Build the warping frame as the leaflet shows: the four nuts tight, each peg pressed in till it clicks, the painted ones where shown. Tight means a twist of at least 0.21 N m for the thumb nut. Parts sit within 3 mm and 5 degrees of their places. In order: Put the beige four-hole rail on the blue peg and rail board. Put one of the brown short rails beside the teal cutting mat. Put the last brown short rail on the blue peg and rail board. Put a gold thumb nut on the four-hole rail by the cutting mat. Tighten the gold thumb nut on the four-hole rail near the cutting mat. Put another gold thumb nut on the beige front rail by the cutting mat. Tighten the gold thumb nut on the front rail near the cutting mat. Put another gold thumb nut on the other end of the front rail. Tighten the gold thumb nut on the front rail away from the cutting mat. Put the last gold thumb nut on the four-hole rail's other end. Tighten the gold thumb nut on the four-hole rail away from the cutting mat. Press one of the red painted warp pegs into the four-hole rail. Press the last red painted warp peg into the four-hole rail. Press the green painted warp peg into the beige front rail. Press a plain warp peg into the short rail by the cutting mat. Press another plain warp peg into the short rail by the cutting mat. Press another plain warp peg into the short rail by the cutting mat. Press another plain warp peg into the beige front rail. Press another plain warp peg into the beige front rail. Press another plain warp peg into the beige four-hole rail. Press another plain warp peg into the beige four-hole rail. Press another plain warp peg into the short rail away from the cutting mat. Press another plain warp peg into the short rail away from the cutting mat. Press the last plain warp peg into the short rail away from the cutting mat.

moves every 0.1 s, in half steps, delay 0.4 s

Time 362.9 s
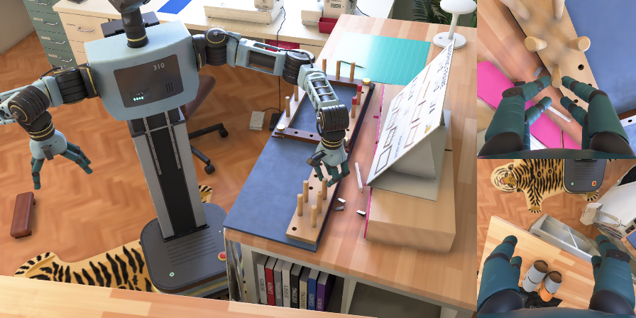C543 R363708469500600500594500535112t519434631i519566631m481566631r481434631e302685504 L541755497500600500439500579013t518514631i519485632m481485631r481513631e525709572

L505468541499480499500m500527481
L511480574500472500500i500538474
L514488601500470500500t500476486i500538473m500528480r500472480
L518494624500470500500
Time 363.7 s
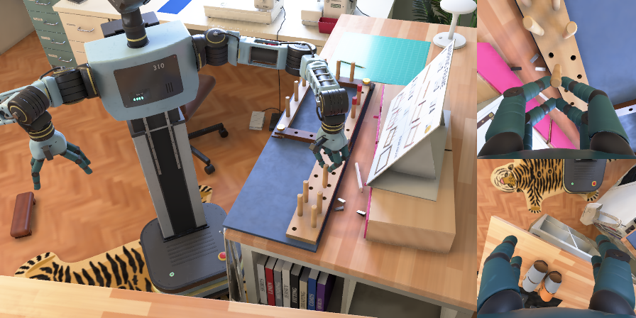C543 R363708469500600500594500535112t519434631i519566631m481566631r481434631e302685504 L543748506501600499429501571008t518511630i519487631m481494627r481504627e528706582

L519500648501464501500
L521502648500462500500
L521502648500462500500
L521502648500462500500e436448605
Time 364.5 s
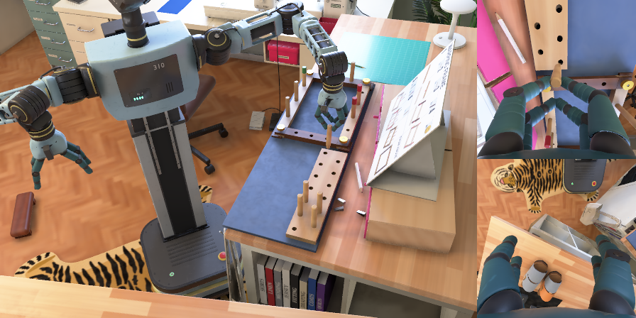C543 R364708469500600500594500535112t519434631i519566631m481566631r481434631e302685504 L550747552502600498409502541008t518511630i519487631m481494627r481504627e521691624

L543502639501460499500t500476487m500528480
L552502637501460499500
L560502634501460499500
L568502631501460499500
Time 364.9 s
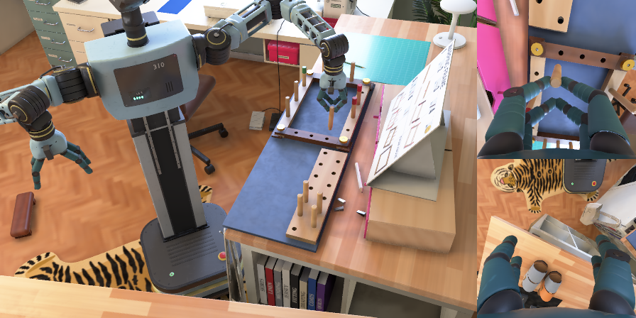C543 R364708469500600500594500535112t519434631i519566631m481566631r481434631e302685504 L554747575502600499402502521008t518511630i519487631m481494627r481504627e510685639

L576500625501460499500e494506505
L582500620501460499500
L587502613501462499500
L586502600503466497500
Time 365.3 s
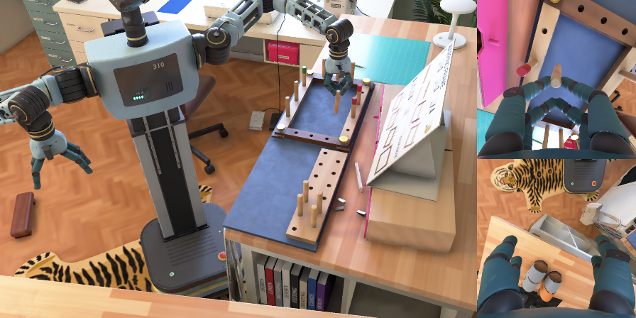C543 R363708469500600500594500535112t519434631i519566631m481566631r481434631e302685504 L562747597502600499400502499008t518511630i519487631m481494627r481504627e502682645

L577502584503470497500
L562500562502478496500
L545500543502484496500
L524500524
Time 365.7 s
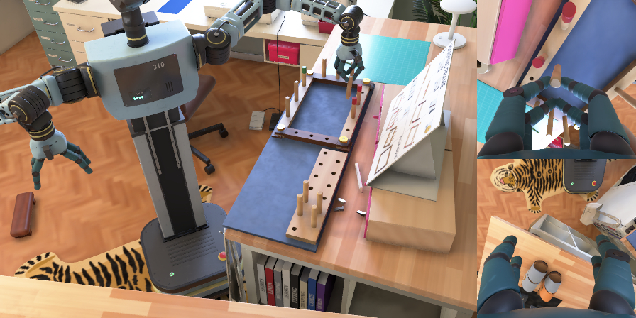C543 R364708469500600500594500535112t519434631i519566631m481566631r481434631e302685504 L575747617502600500403502477008t518511630i519487631m481494627r481504627e503684645

hold
L503502503501498499500
hold
hold
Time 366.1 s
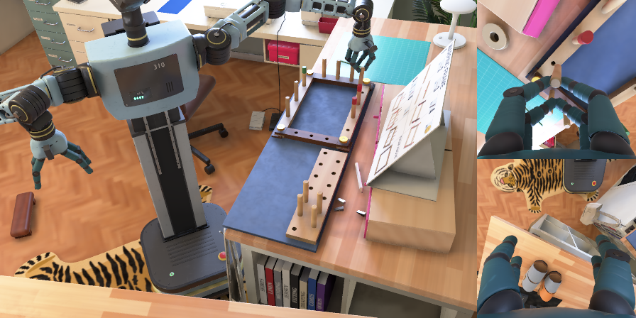C543 R364708469500600500594500535112t519434631i519566631m481566631r481434631e302685504 L586747628503600500407503464008t518511630i519487631m481494627r481504627e509686640

hold
hold
hold
L496500501
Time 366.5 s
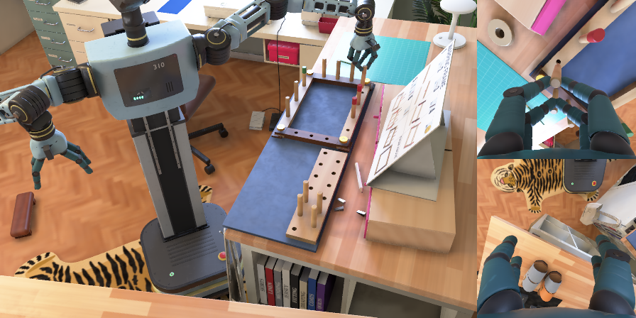C543 R364708469500600500594500535112t519434631i519566631m481566631r481434631e302685504 L588747630503600501408503462008t518511630i519487631m481494627r481504627e510687639

hold
L496500501
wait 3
Lt501477488i499539471
hold
hold
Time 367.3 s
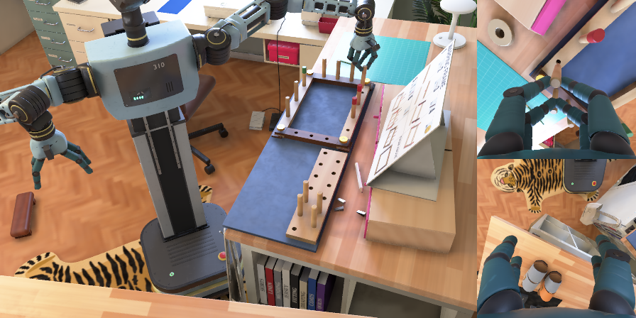C543 R364708469500600500594500535112t519434631i519566631m481566631r481434631e302685504 L587747629503600501408504462008t518511630i519487631m481494627r481504627e510686639

L499502499
L499506496
L500508492
L500510492
L500510494
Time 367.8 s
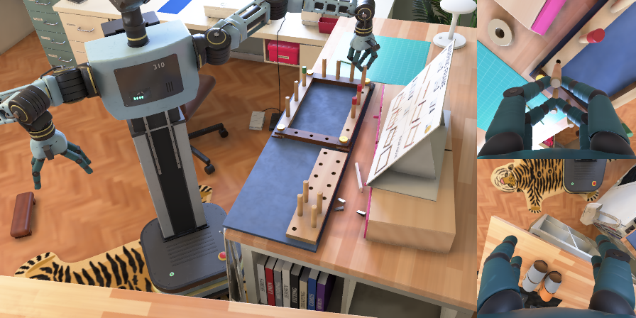C543 R364708469500600500594500535112t519434631i519566631m481566631r481434631e302685504 L587747629503600501408504462008t519511630i519487631m481494627r481504627e510686639

L500512497
L499514499
L497514500
L496514501
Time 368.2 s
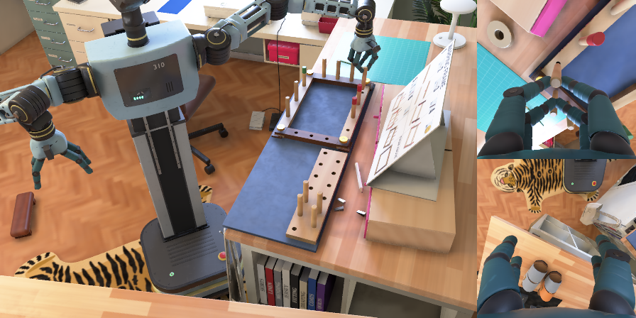C543 R364708469500600500594500535112t519434631i519566631m481566631r481434631e302685504 L588748628503600501408504462008t519511630i519487631m481494627r481504627e511687639

L496514501
L497514500
L499514501
hold
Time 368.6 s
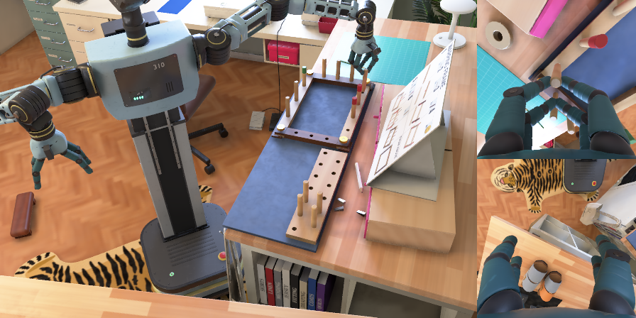C543 R364708469500600500594500535112t519434631i519566631m481566631r481434631e302685504 L588750628503600501408504462008t519511630i519487631m481494627r481504627e511687638

L499502501
hold
hold
hold
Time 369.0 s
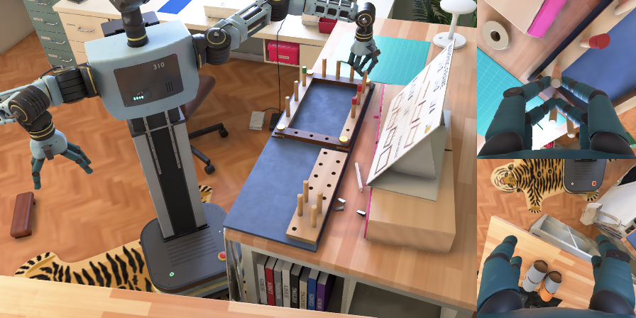C543 R364708469500600500594500535112t519434631i519566631m481566631r481434631e302685504 L588752628504600501408504462008t519511630i519487631m481494627r481504627e511688638

hold
hold
hold
L499496501
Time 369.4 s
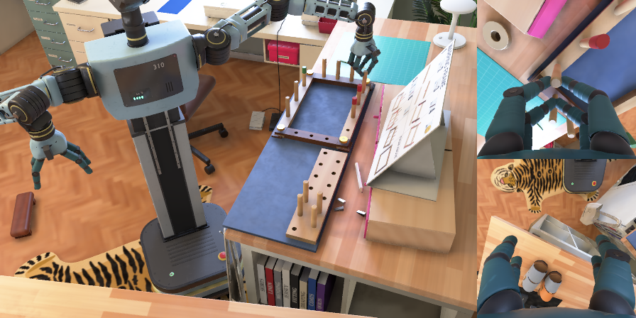C543 R364708469500600500594500535112t519434631i519566631m481566631r481434631e302685504 L588751628504600501408504462008t519512630i519487630m481494627r481504627e511688638

L497490503
L495482507
L494478511
L494482511
hold
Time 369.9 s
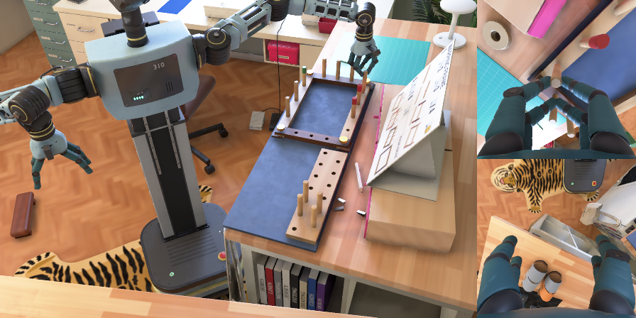C543 R364708469500600500594500535112t519434631i519566631m481566631r481434631e302685504 L588751628503600501408504462008t519512630i519488631m481494627r481504627e511687638

hold
hold
hold
hold
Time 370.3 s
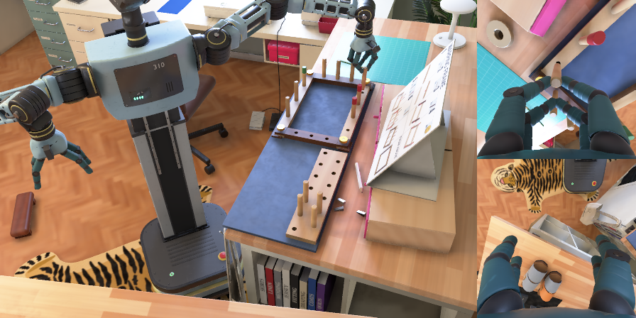C543 R364708469500600500594500535112t519434631i519566631m481566631r481434631e302685504 L588748629504600501408504462008t519512630i519488630m481494627r481504627e510686639

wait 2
L497504500t499477488i501539471r500473480
L497508497i501539471
L496512496i501539471
L496512496i501539471
L496514498i501539471
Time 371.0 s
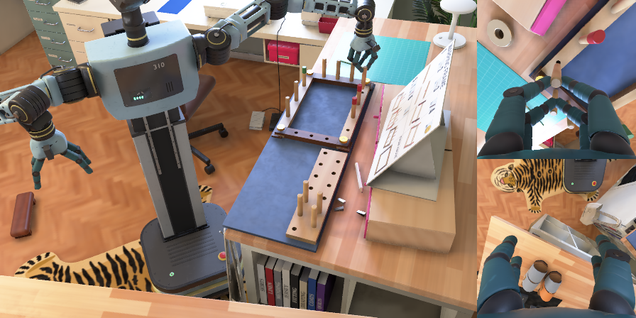C543 R364708469500600500594500535112t519434631i519566631m481566631r481434631e302685504 L588748629503600501408504462008t519512630i519488630m481494627r481504627e510686639

L497514500i501539471
L497514500i501539471
L499514501i501539471
L497514503i501539471
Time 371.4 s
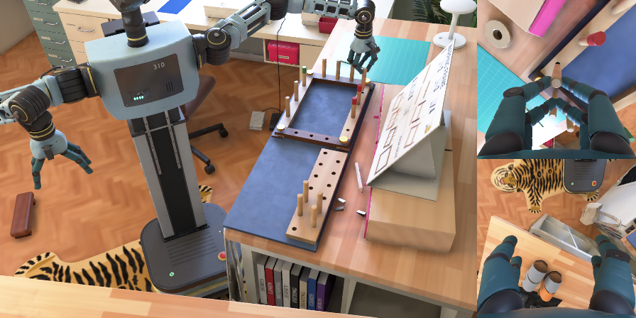C543 R364708469500600500594500535112t519434631i519566631m481566631r481434631e302685504 L587749628503600501408504462008t518512630i519488630m481494627r481504627e510687639

L497514503i501539471
L497512503i501539471
Li501539471
L499508501i501539471
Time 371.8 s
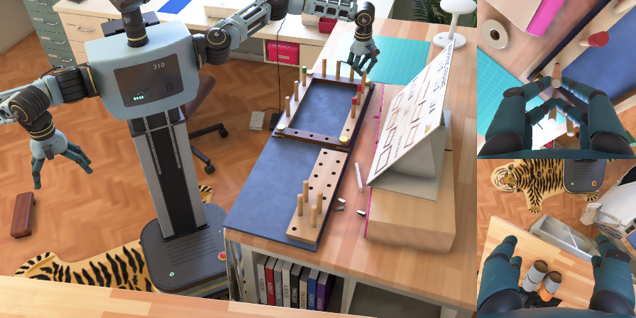C543 R364708469500600500594500535112t519434631i519566631m481566631r481434631e302685504 L588752628503600501408504462008t518512630i519488630m481494627r481504627e511687639

Li501539471
Li501539471
Li501539470r500472479
hold
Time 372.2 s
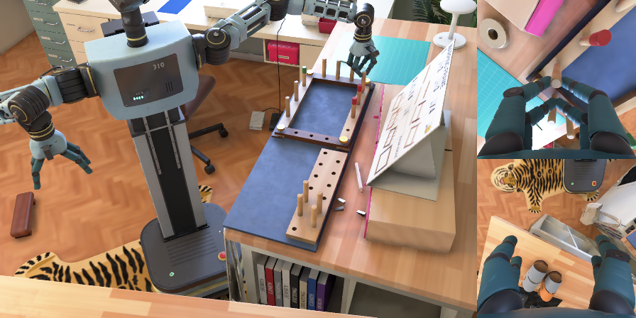C543 R363708469500600500594500535112t519434631i519566631m481566631r481434631e302685504 L587753628504600501408504462008t518512630i519488630m481494627r481504627e511687639

L499506501
L499510501
L500512503499500501500t500484493i501528483m500520488r500481488
L500508503t500496499i500507497m500505498r500495498
L500506503t500502500i500498500m500498500r500502500
L500504503t500504500i500497500m500497500r500503500
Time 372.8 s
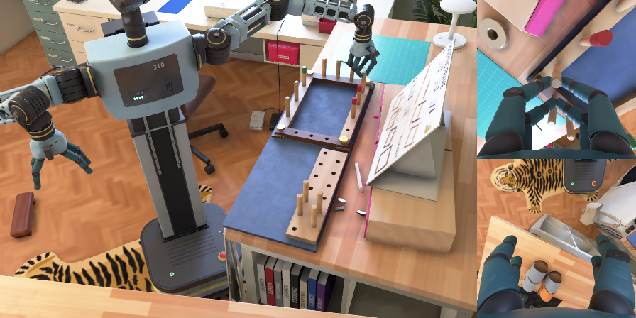C543 R364708469500600500594500535112t519434631i519566631m481566631r481434631e302685504 L587753628504600501408504462008t518512630i519488630m481494627r481504627e511687639

L499500501t500507500i500494500m500493500r500508500
L499486501t500510500i500491500m500489502r500513502
L496476501t500504500i500496500m500492502r500510502
L497468500m500494502r500507502
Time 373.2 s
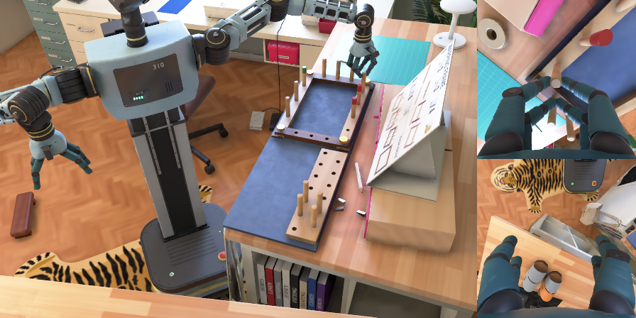C543 R363708469500600500594500535112t519434631i519566631m481566631r481434631e302685504 L587754628503600500408503462011t518513630i519486631m481493628r481505628e511688638

L499468499t500498501r500504502
Lm500498501
L500490500m500498501
hold
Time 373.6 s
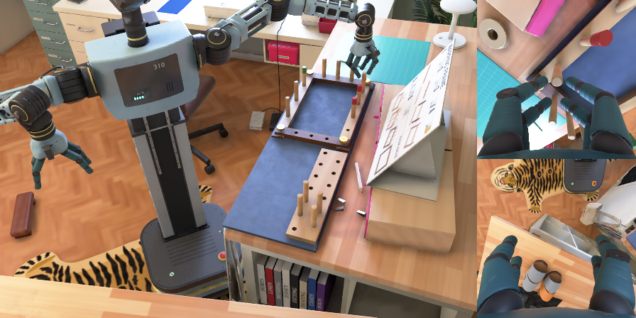C543 R364708469500600500594500535112t519434631i519566631m481566631r481434631e302685504 L588752628503600500408503462027t518522630i519479631m481484629r481516629e511687638

Lt500495500i500504500m500504500r500495500
hold
Lt500495500m500505500r500495500
Lt500496500i500504500m500504500r500496500
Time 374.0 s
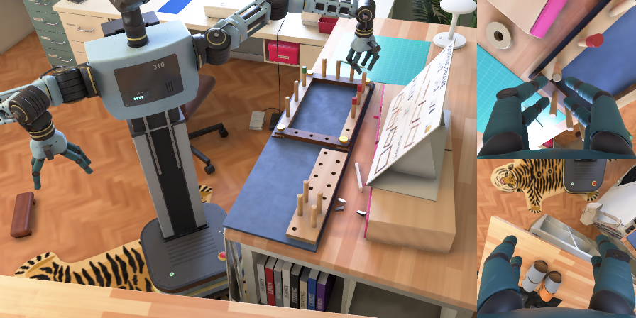C543 R364708469500600500594500535112t519434631i519566631m481566631r481434631e302685504 L588748628503600500408503461024t518520631i519480631m481481631r481519631e511686638

Li500504500
Lt500499500i500502500m500501500r500499500
Lt500493497i500509497m500510496r500490496
L496506501t500495500i500504500m500504500r500495500
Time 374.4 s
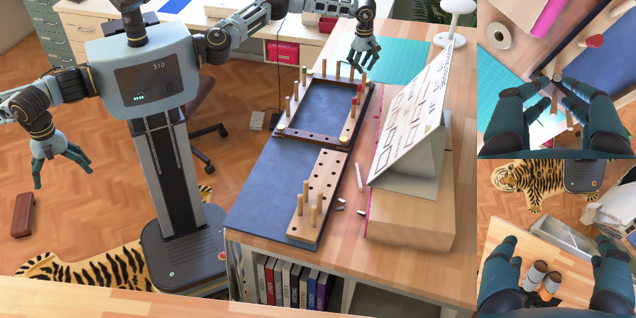C543 R364708469500600500594500535112t519434631i519566631m481566631r481434631e302685504 L588748628503600500408503462015t518515631i519483631m481485631r481515631e511686638

L496512501i500503501m500503501
L496516501t500498502i500501502m500501502r500499502
L499524501t500498501i500503501m500503501r500497501
L500528503i500505500m500505500r500496500
L503530503t500494497i500516493m500514493r500486493
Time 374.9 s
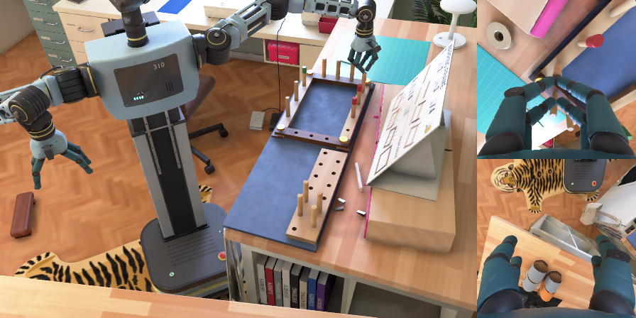C543 R364708469500600500594500535112t519434631i519566631m481566631r481434631e302685504 L588748628503600500408503461001t518507630i519490630m481492630r481508630e511686638

Lt500483489i500532479m500530479r500471479
Lt500474480i500543462m500540463r500460463
L503520500i500541465
Lt500476483m500538465r500462465
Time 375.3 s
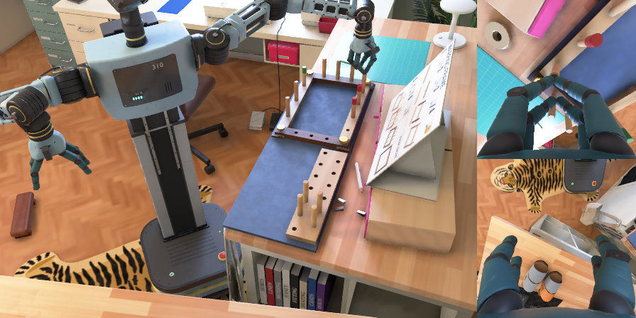C543 R363708469500600500594500535112t519434631i519566631m481566631r481434631e302685504 L587749628504600500408503461000t518504630i519490632m481493632r481506631e511687638

L500518500
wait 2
L500506500
L500496500t500477484i500539467m500538466r500462466
L500484500t500484490i500532478m500530477r500470477
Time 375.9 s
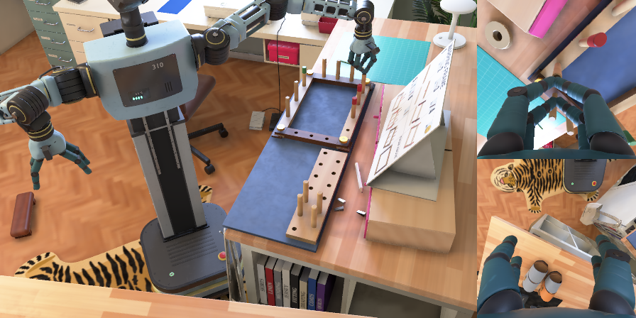C543 R363708469500600500594500535112t519434631i519566631m481566631r481434631e302685504 L588750628504600500408504461000t518502628i519493630m481495630r481504630e511687638

L496474496t500498499i500513493m500511493r500489493
L473476473t500509503i500498500m500495500r500505500
L449484447t500510503i500495501m500493501r500507501e469480525
L429494419e465478530
L420498403i500496501m500495501r500505501e465478527
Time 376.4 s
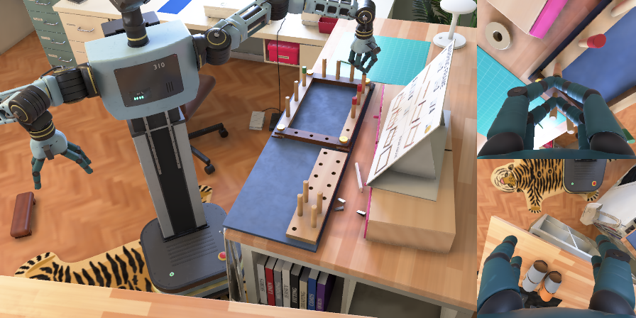C543 R364708469500600500594500535112t519434631i519566631m481566631r481434631e302685504 L588749628503600500408503461000t518502628i519492630m481495630r481505630e511687638

L416500393t500502500e474480519
L415502388t500502500i500498500r500503500
L416502384498500504500
L418502383i500498500m500499500
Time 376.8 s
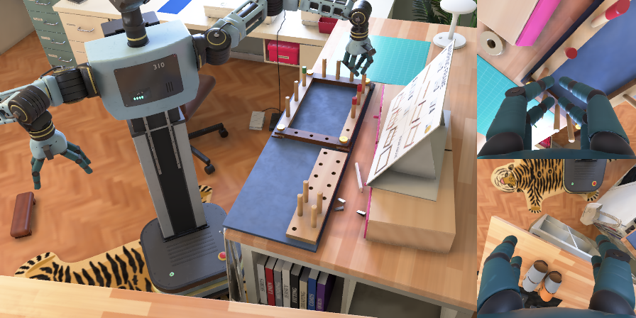C543 R363708469500600500594500535112t519434631i519566631m481566631r481434631e302685504 L581746619504600501408504462007t518512631i519489631m481489631r481511631e507684641

L421502380t500501500m500499500
L422502379t500501500i500498500m500498500r500501500
L426502378i500499500
L429504375t500502500i500499500m500498500r500502500e540516464
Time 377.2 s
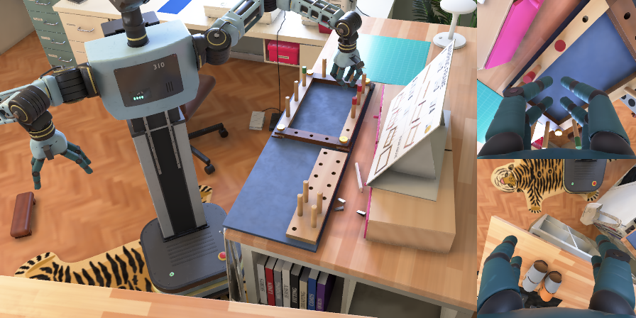C543 R364708469500600500594500535112t519434631i519566631m481566631r481434631e302685504 L568746601503600501408503462011t518514631i519487631m481487631r481514631e504681643

L434502374i500499500
L437502371i500498500
L439502371m500499500r500501500
L442502371497500503500t500501500m500499500r500501500
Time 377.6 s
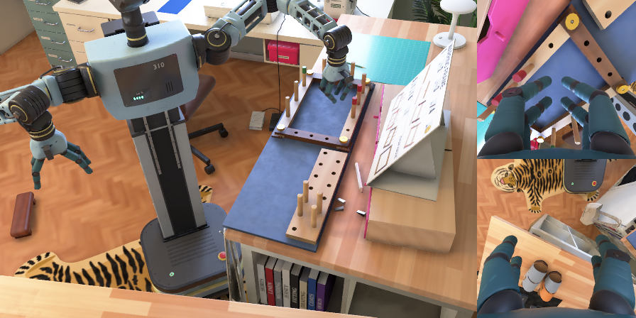C543 R364708469500600500594500535112t519434631i519566631m481566631r481434631e302685504 L556746581502600501408503462013t518515631i519485631m481485631r481515631e507680640

L444502370m500499500r500501500
L447502370t500501500i500499500m500498500r500502500
L447502370
L445502369t500501500i500498500
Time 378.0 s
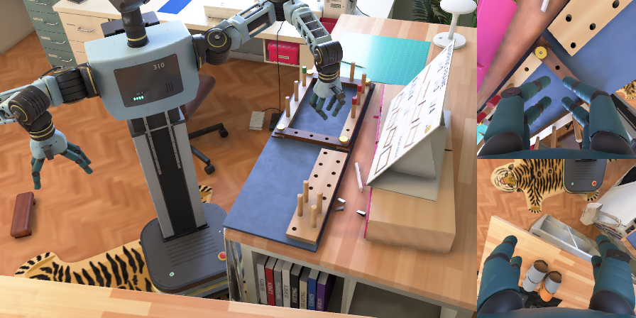C543 R364708469500600500594500535112t519434631i519566631m481566631r481434631e302685504 L546746560502600501408502462017t518516631i519483631m481484631r481516631e516684632

L444502370i500499500
L444502370t500502500i500499500m500499500r500501500e518564365
L445502371t500501500e505552360
L445500371t500501500i500499500m500499500r500501500e492544358
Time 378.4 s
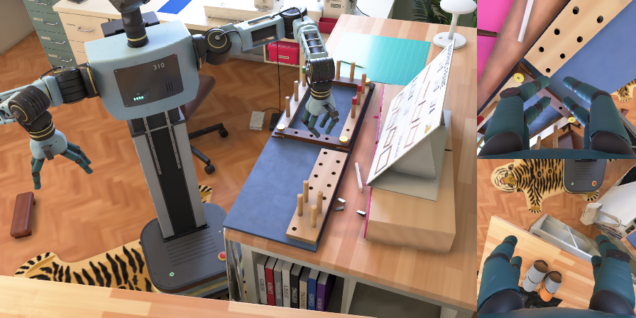C543 R364708469500600500594500535112t519434631i519566631m481566631r481434631e302685504 L538746539501600501408501462019t518517631i519483631m481482631r481518631e525694617

L449502379e482536365
L451504390t500501500i500499500m500499500r500501500e476524379
L460506412i500499500r500501500
L470506435499500501500
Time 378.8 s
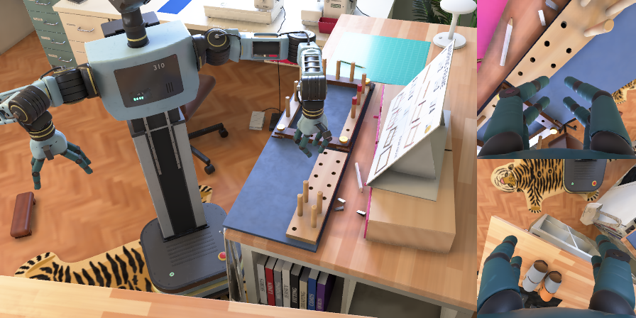C543 R364708469500600500594500535112t519434631i519566631m481566631r481434631e302685504 L530746518500600500408501461021t518519631i519482631m481481631r481519631e529706596

L483506464
L494504484
hold
L500502500
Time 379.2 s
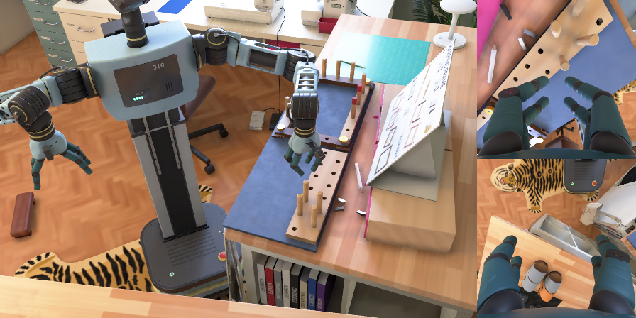C543 R363708469500600500594500535112t519434631i519566631m481566631r481434631e302685504 L523747500500600501408501461023t518520631i519480631m481480631r481520631e526711576

hold
hold
hold
hold
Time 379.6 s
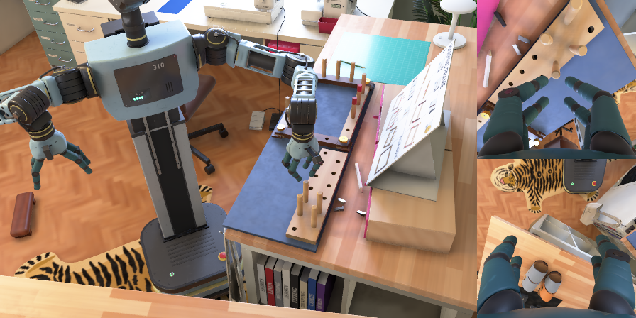C543 R363708469500600500594500535112t519434631i519566631m481566631r481434631e302685504 L521747497500600500408500461023t518520631i519480631m481480631r481520631e524712571

L501502504
hold
hold
hold
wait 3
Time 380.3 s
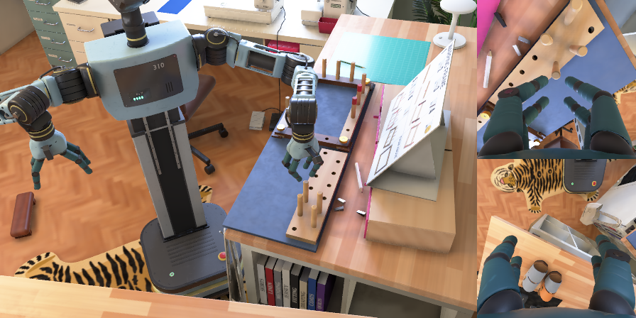C543 R363708469500600500594500535112t519434631i519566631m481566631r481434631e302685504 L522747497500600500408500461024t518520631i519480631m481480631r481520631e524712571

L500512503
L500524503
L500534503499500499500
L500538503
L499534501
L499530501t500495500i500506500m500506500r500495500
L499522501
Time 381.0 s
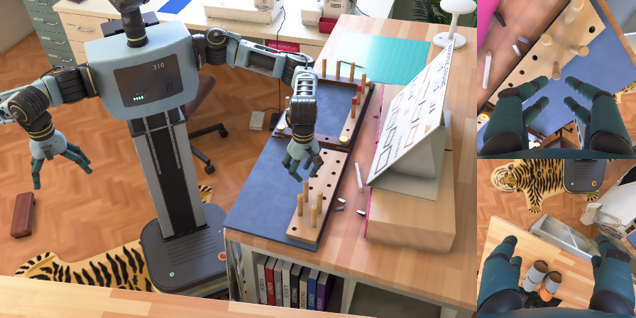C543 R363708469500600500594500535112t519434631i519566631m481566631r481434631e302685504 L522749497500600500408500461024t518520631i519480631m481480631r481520631e524712572

Lt500495500m500506500r500495500
Lt500495500i500505500m500505500r500495500
Lt500495498i500509497m500509497r500492497
L500498503t500484492i500527486m500525486r500475487
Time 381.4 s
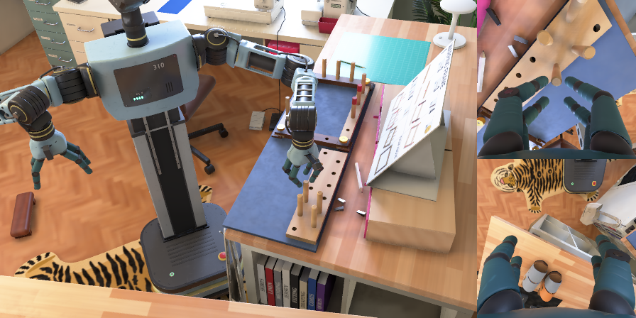C543 R363708469500600500594500535112t519434631i519566631m481566631r481434631e302685504 L522754497500600500408500461022t518519631i519481631m481481631r481519631e524714573

L500490503t500474484i500540471m500536473r500464474
L500474503t500475485i500538472m500529477r500471478
L501460507t500475486i500539472m500529478r500471479
L510450537t501474484i500542468m500531475r500468475
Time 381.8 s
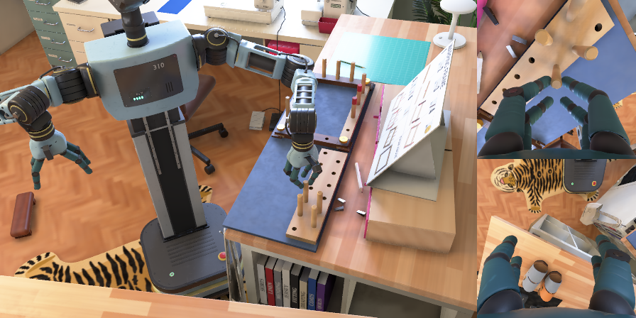C543 R363708469500600500594500535112t519434631i519566631m481566631r481434631e302685504 L522755497500600500408500461012t518514631i519486632m481489631r481512631e524714573

L521452573501500499500t501473483i500543466m500532473r500467474
L530464608
L538478628
L542490638501500499500
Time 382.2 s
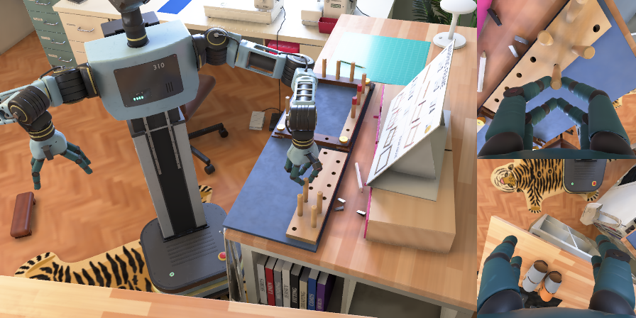C543 R363708469500600500594500535112t519434631i519566631m481566631r481434631e302685504 L522752497500600499408500461009t518512629i519487631m481496627r481506627e524713573

L544496641
L547500638
L553500636503500500500i500544464m500533472r500467473
L560500632504500499500t499473484
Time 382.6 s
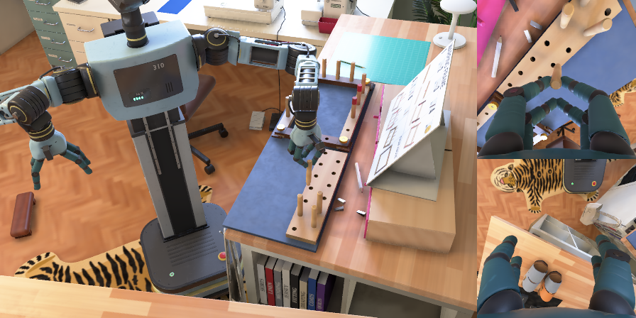C543 R363708469500600500594500535112t519434631i519566631m481566631r481434631e302685504 L526745510501600499408501461008t519511629i519487631m481496627r481505627e528709586

L566500629
L575502624e456440591
L581502621501500499500e455452579
L588502617
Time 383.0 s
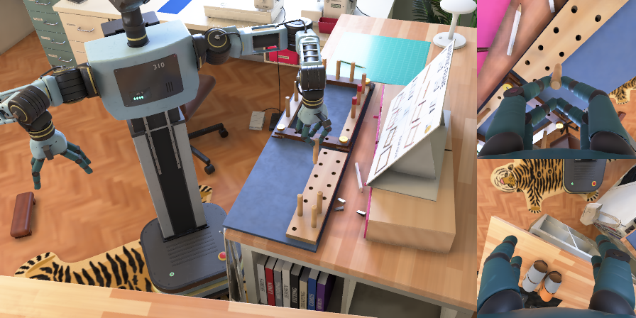C543 R364708469500600500594500535112t519434631i519566631m481566631r481434631e302685504 L534745532502600499408502461008t519511629i519487631m481496627r481505627e527699609

L590502613
L586504606501500499500
L578508594
L562512576502500496500
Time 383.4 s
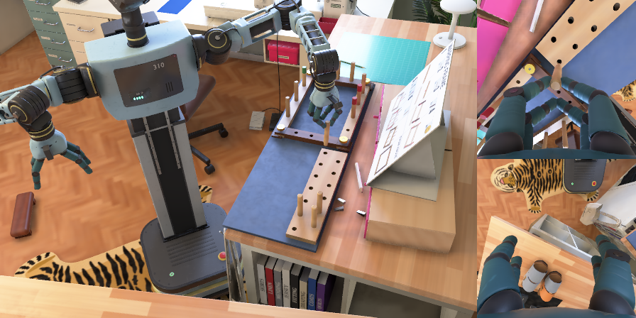C543 R363708469500600500594500535112t519434631i519566631m481566631r481434631e302685504 L545745552503600501408503462008t518511629i519487631m481496627r481505627e521688625

L544514554
L525512534
hold
L502504509501500499500
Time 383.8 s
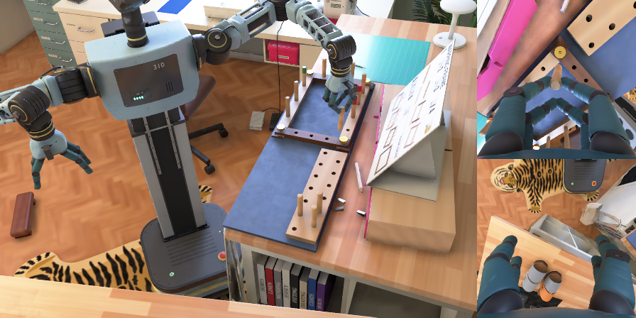C543 R364708469500600500594500535112t519434631i519566631m481566631r481434631e302685504 L559745569502600501408503462008t518511629i519487631m481496627r481505627e515684632

hold
hold
hold
hold
